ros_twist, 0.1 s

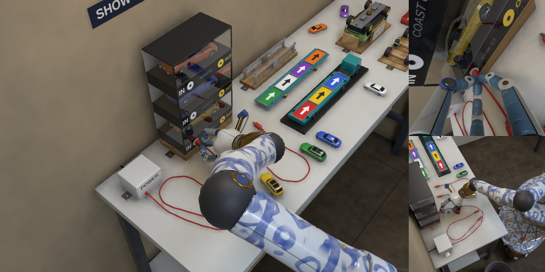R 679 -20 62, 82 19 -54, -52 -12 -84, 2, tips 0 -4 144, 8 7 147, -10 7 146. Base. Camera -6 395 955, 58 -35 -73, -57 -82 -6

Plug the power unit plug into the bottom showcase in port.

twist: {linear: {x: 0.000, y: 0.000, z: 0.000}, angular: {x: 0.00, y: 0.00, z: 0.00}}
gripper: {position: 0.000}
thumb: {thumb_x: 0.000, thumb_y: 0.000, thumb_z: 0.000}
index: {index_x: 0.000, index_y: 0.000, index_z: 0.000}
middle: {middle_x: 0.000, middle_y: 0.000, middle_z: 0.000}
cmd_vel: {linear: {x: 0.000, y: 0.000}, angular: {z: 0.00}}
